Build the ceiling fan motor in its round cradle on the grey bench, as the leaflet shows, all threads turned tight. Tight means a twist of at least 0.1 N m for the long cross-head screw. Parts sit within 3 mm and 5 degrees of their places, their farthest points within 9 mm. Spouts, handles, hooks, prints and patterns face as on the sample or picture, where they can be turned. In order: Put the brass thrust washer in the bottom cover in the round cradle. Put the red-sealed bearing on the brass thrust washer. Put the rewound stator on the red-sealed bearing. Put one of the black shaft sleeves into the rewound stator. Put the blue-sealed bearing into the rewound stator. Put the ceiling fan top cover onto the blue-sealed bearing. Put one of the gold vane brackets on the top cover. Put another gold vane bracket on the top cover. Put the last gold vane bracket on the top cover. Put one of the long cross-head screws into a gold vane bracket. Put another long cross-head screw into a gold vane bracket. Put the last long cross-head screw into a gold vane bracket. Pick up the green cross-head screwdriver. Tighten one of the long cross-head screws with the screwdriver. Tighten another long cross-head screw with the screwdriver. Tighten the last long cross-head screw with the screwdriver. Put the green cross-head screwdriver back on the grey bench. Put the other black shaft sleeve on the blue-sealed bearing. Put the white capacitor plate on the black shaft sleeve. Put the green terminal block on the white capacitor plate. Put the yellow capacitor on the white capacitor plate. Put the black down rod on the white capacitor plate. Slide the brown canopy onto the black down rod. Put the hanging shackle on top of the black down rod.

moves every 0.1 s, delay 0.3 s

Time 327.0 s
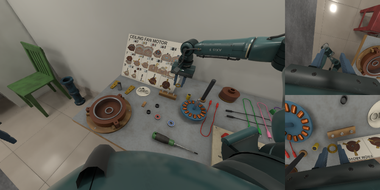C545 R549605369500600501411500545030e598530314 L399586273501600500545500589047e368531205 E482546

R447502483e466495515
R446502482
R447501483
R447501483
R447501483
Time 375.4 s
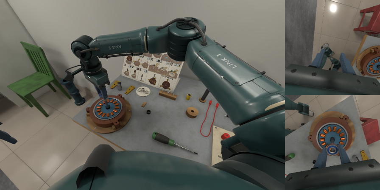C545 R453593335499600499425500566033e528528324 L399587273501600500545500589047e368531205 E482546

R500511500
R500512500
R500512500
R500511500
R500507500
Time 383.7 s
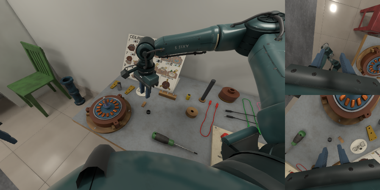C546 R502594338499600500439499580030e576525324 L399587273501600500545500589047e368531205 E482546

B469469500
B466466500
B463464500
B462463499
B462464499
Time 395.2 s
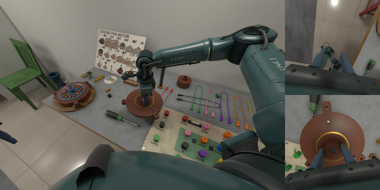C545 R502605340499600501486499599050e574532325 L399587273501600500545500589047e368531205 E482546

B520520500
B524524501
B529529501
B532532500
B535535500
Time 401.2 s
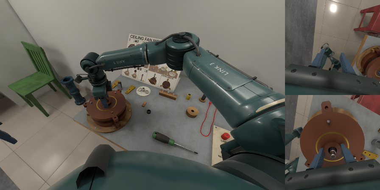C546 R454607336498600500484499599050e528536325 L399587273501600500545500589047e368531205 E482546

hold
hold
R500504499
R500509499
R500513500
R501517499
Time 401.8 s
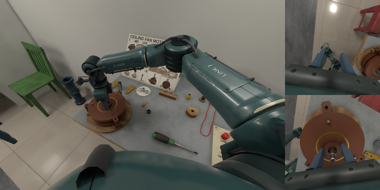C545 R454609336499600500485499599050e528538325 L399587273501600500545500589047e368531205 E482546

R501518499
R501520499
hold
R502515499
hold
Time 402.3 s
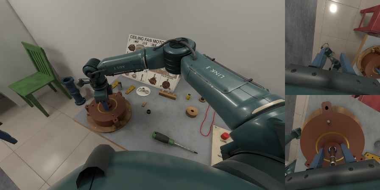C545 R453612336498600501485499599050e527539325 L398587273501600500545500589047e368531206 E482546

hold
R502510499
R502505499
R502501499
R502498499
R501497499
hold
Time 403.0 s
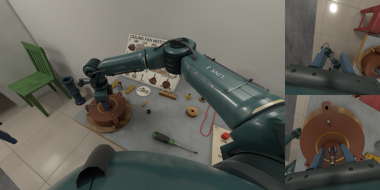C545 R454612336498600500485499599050e527539325 L399587273501600500545500589047e368531205 E482546

hold
R502498499500500499510
R502498499500500499508
hold
R500500500500500500500
R499496500
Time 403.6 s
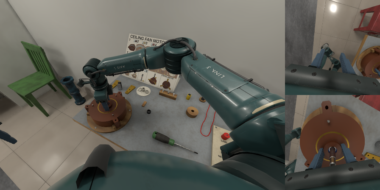C545 R454612336499600500484499599057e527539324 L399586273501600500545500589047e368531205 E482546

R499486500
R503479500
R511478501500501500500
R524484503500502499500
R537492505500503499500
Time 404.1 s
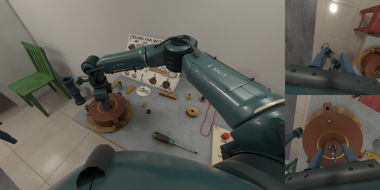C545 R454608336499600500484499599058e528538325 L399587273501600500545500589047e368531205 E482546

R547500506500503498500e542490507
R551506507500503498500
R551509506500504498500
R551510506499504498500
R548508506499504498500
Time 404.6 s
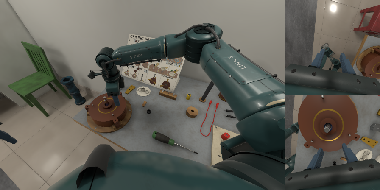C545 R471603338501600501488499599058e542532328 L399587273501600500545500589047e368531205 E482546

R544506506500503498500
R536503505
R525501503500502499500
R513501501
hold
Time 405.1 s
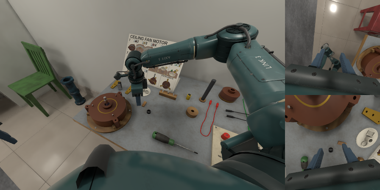C545 R496607342503600501495499600058e564532328 L399587273501600500545500589047e368531205 E482546

R501500500
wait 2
B499499499
B496495497
B493490494
B489485491
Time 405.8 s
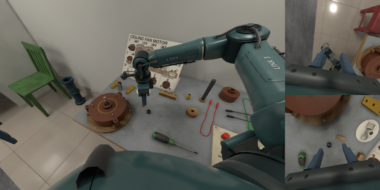C545 R501607342504600501496499600058e570532326 L399587273501600500545500589047e368531205 E482546

B485481489
R500500500 B481477486
B478473483
B476470481
B474467479
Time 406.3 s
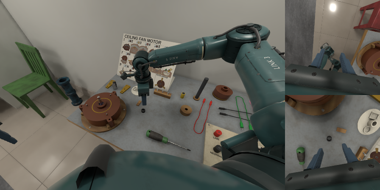C546 R501607342504600501496499600058e570531326 L399587273501600500545500589047e368531205 E482546

B472465478
B470463477
B470462477
B470462476
B470463477
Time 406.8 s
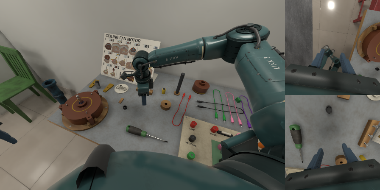C546 R501607342504600501496499600058e570532326 L399587273501600500545500589047e368531205 E482546

B471465478
B473466479
B475469480
B478472482
B481476485
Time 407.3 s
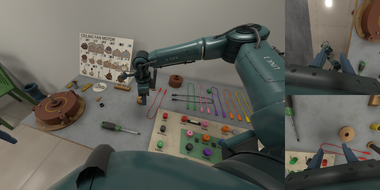C545 R501607342504600501496499600058e570532327 L399587273501600500545500589047e368531205 E482546

B484479487
B487484490
B491488493
B495494496
hold
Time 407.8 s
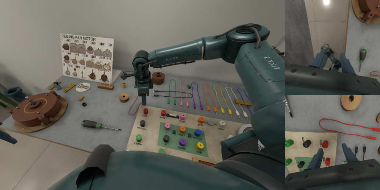C545 R501607342504600501496499600058e570532327 L399587273501600500545500589047e368531205 E482546

hold
hold
hold
hold
R511502501500501500500
